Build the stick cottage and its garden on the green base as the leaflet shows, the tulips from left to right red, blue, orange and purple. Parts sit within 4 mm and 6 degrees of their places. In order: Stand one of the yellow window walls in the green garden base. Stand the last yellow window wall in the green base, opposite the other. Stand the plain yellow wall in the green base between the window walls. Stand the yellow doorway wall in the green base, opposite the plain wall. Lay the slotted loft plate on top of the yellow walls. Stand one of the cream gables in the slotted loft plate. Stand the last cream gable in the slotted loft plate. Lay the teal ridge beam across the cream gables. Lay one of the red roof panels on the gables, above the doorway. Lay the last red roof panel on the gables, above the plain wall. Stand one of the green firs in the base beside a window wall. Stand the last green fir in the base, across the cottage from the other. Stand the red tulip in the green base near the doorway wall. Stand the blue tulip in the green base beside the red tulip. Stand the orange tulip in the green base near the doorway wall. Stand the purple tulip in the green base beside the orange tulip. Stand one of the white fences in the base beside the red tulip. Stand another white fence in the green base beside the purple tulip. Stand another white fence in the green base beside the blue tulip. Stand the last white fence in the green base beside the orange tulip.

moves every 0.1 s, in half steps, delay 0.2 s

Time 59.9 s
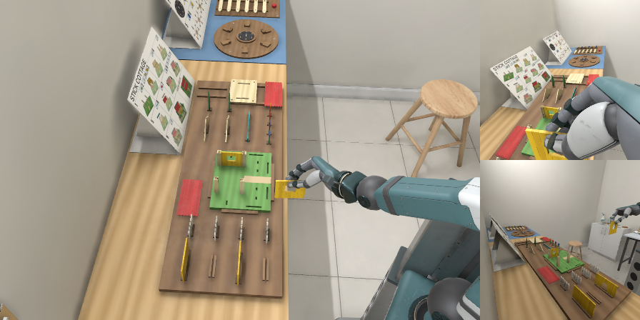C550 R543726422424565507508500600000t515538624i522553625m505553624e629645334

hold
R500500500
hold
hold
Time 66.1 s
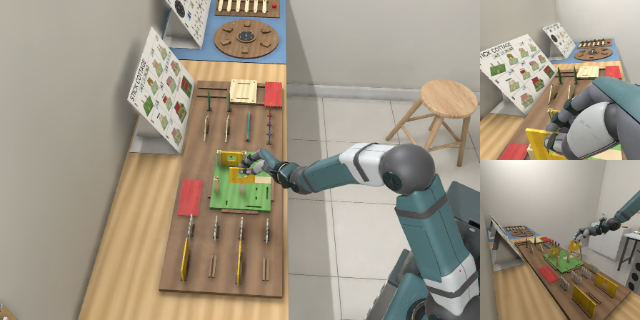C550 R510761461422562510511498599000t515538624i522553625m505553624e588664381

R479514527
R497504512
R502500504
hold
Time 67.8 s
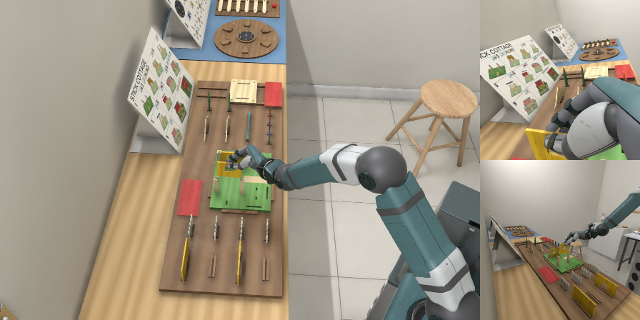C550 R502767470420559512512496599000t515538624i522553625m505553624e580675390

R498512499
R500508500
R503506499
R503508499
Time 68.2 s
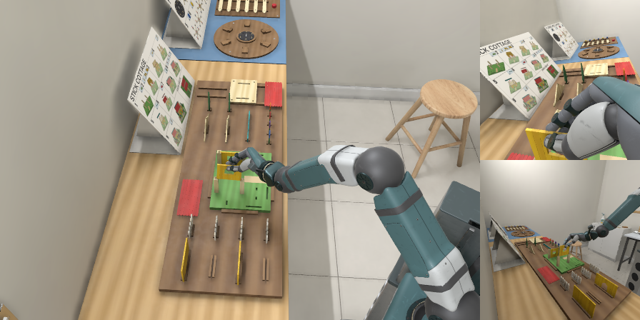C550 R502770470420559511511497599000t515539624i522553626m504554625e580677390

R500512500
hold
R497508501
hold
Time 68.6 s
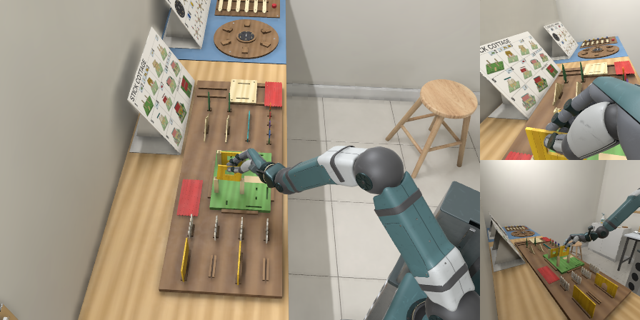C550 R502771470420559511512497599000t516539624i522553626m504554625e579677391

hold
R500490500
R500480500
R500472500
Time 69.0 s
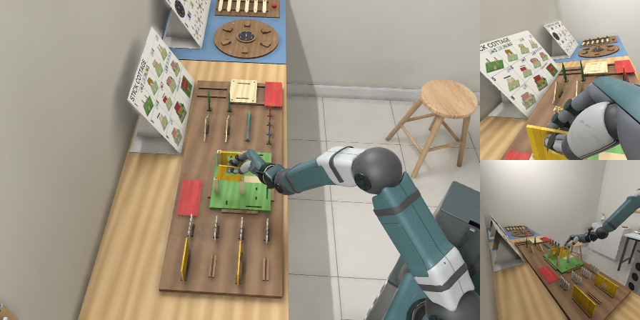C550 R502772470420559511511497599000t516539624i522553626m504554625e579678391

R500472500
R500472500
R500476500
R500484500
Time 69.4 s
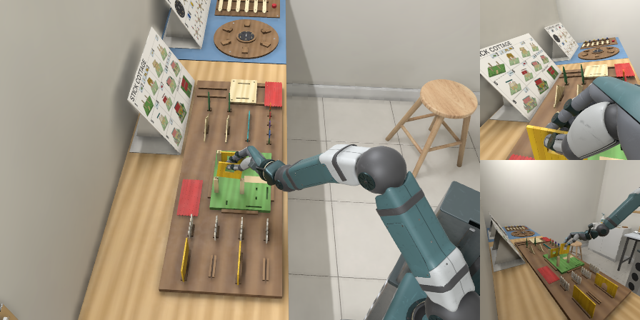C550 R502768470420559511511497599000t516539624i522553626m504554625e580675389

R500494500
hold
hold
R497504508487502494500
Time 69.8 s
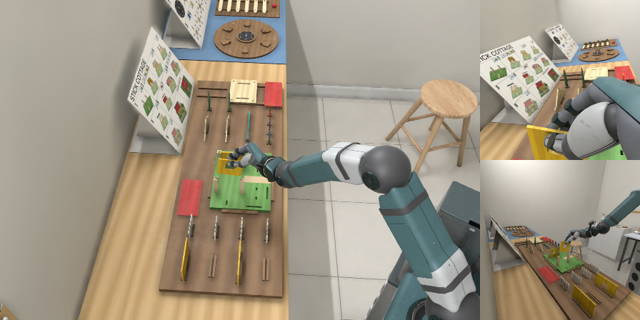C550 R502764470420559511511497599000t516539624i522553626m504554625e581673388

R494510515477504487500
R497512512482502490500
R499512504493500496500
R501508498498500499500
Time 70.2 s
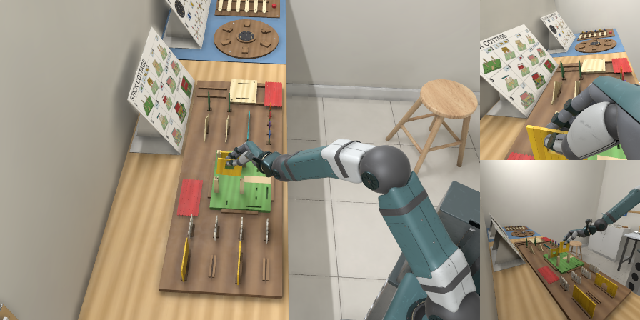C550 R501766472424564506513506599000t516539624i522553626m504554625e581674389

R500502500
hold
hold
R502504501
R502512501
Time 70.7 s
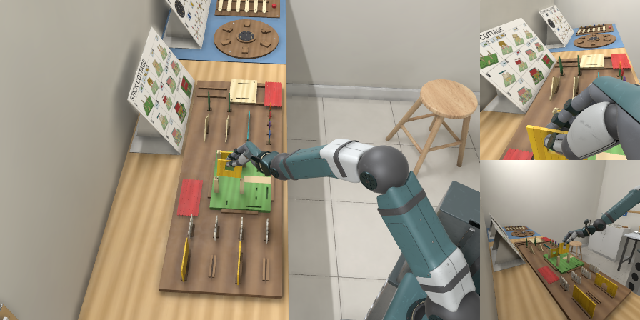C550 R501767472424565505513507599000t516539624i522553626m504554625e581675389

R500514500
R500514500t500509497i499493497m500496498
R501512498
R503512499
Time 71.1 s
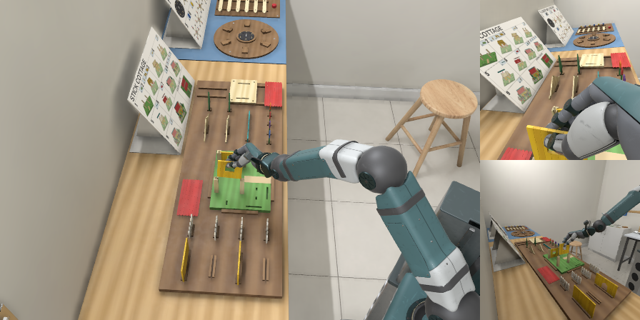C550 R501769472424565506513507599000t516539624i522553626m504554625e580676390

R503512499
R502512501
R500508500
hold
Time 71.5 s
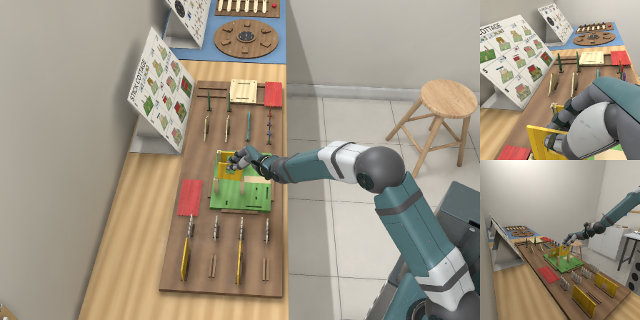C550 R501772472424565506513507599000t515539624i521553625m504554625e580677391

hold
hold
R498506499503500502500
R496510495505498503500
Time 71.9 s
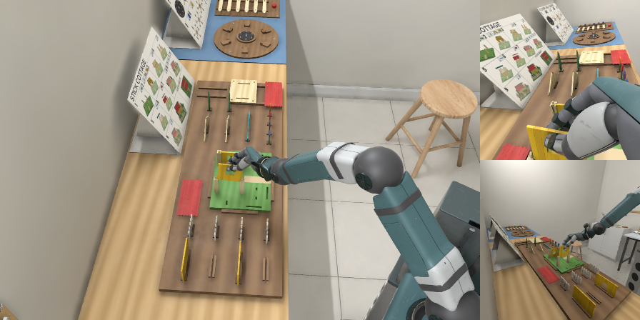C550 R501773472424565506513507599000t515539624i521553625m504554625e579677391

R495514494507498504500
R495518494505498506500
R495528497504500505500
R497540498
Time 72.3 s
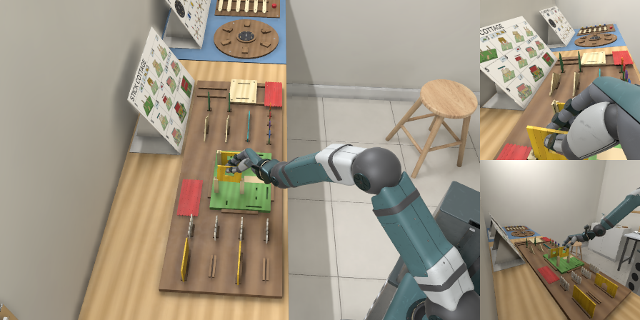C550 R501774471423563507513504599000t515539624i521553625m504554625e579679392

R498548499502500501500
R500548500
R500538500
R500522500
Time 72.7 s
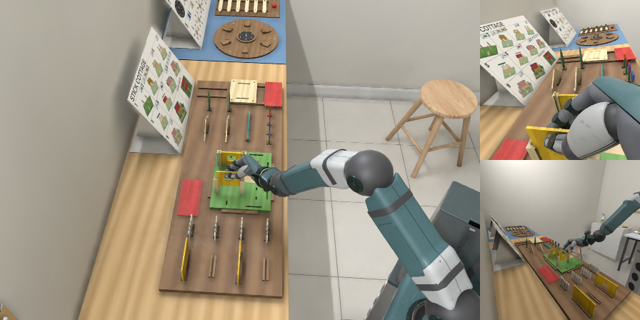C550 R500782470421561508512503599000t515539624i521553625m504553624e576684394

R499512502
hold
hold
hold
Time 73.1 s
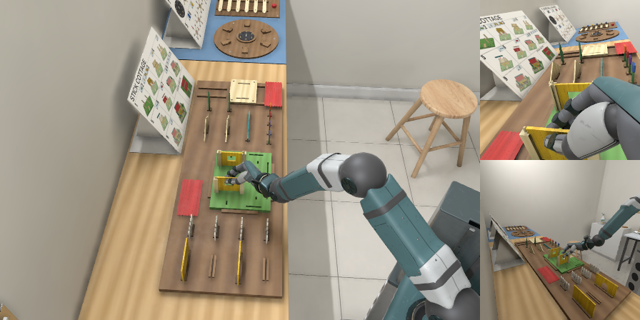C550 R500787470421561508512502599000t515539624i521553625m504553624e574688396

R500502500
R501506498
R501508498502500501500
R499506497
R501504498
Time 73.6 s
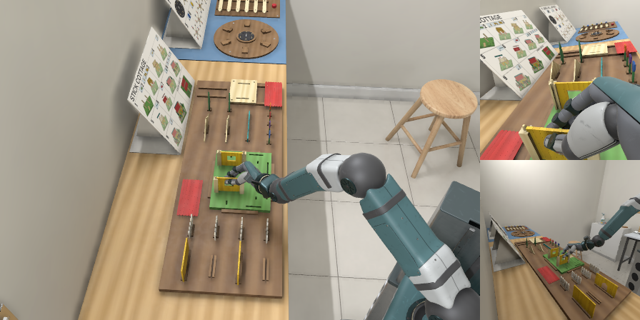C550 R500788470421561508512502599000t515539624i521553625m504553624e574688396

hold
Rt499507498m500498499
Rt499506498i500495498m500499499
Rt499504499i500496499m500499500
Rt500502500i500499500m500499500
Rt500499500i499501500m500501500
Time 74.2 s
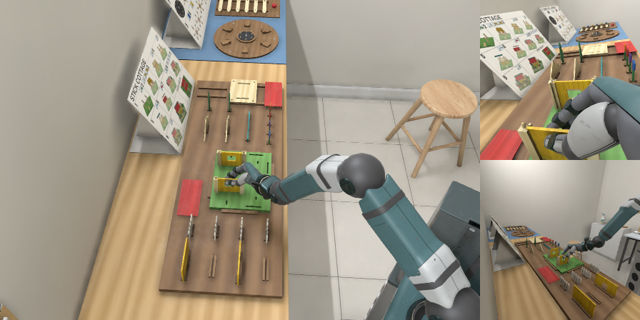C550 R500789470421561509512502599000t515539624i521553625m504553624e574689396

Rt500497500i500503500m500503500
Rt500495499i500505499m500505499
Rt500493500i500508500m500507500
Rt500496500
Rm500504501
